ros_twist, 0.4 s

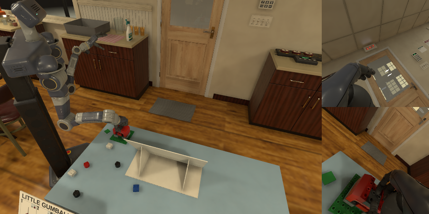R 356 -285 84, 0 0 -100, 70 71 0, 8, tips 18 31 106, 18 62 107, 6 45 63, -10 43 56, -22 42 51. L 465 390 449, 90 24 -37, -36 -10 -93, 96, tips 15 12 123, 21 -106 124, 4 -106 125, -13 -107 122, -28 -104 102. Base. Camera 188 -1177 955, 37 70 -61, 89 -45 3

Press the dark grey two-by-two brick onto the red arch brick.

right_twist: {linear: {x: -0.001, y: 0.000, z: 0.010}, angular: {x: 0.00, y: 0.00, z: 0.00}}
right_gripper: {position: 0.000}
right_thumb: {thumb_x: 0.000, thumb_y: -0.009, thumb_z: 0.005}
right_index: {index_x: 0.000, index_y: 0.012, index_z: 0.004}
right_middle: {middle_x: 0.000, middle_y: 0.000, middle_z: 0.000}
right_ring: {ring_x: 0.000, ring_y: 0.000, ring_z: 0.000}
right_little: {little_x: 0.000, little_y: 0.000, little_z: 0.000}
left_twist: {linear: {x: -0.001, y: 0.001, z: 0.000}, angular: {x: 0.00, y: 0.00, z: 0.00}}
left_gripper: {position: 0.096}
left_thumb: {thumb_x: 0.000, thumb_y: 0.000, thumb_z: 0.000}
left_index: {index_x: 0.000, index_y: 0.000, index_z: 0.000}
left_middle: {middle_x: 0.000, middle_y: 0.000, middle_z: 0.000}
left_ring: {ring_x: 0.000, ring_y: 0.000, ring_z: 0.000}
left_little: {little_x: 0.000, little_y: 0.000, little_z: 0.000}
cmd_vel: {linear: {x: 0.000, y: 0.000}, angular: {z: 0.000}}
